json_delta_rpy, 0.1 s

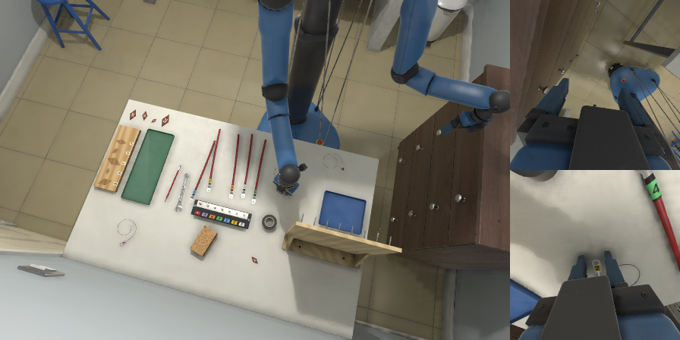R 490 -189 813, 0 0 -100, -70 -71 0, 36. L 360 507 982, 0 0 -100, 0 -100 0, 94. Base. Camera 787 -345 2101, -29 3 -96, 10 99 0

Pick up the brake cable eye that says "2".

{"right": {"grip": 0.10}}
